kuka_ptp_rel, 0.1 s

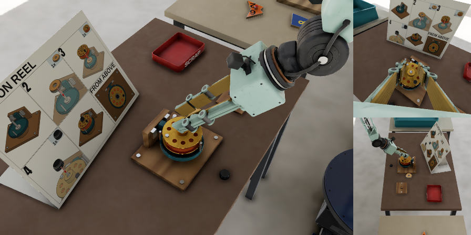R joints 41 43 122 -148 32 -12, 620 -639 151, 31 -64 -70, -90 -45 1, 41. Torso joints 155. Camera 1066 -368 760, -54 -36 -76, -56 83 1

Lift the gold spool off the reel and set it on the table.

; hold
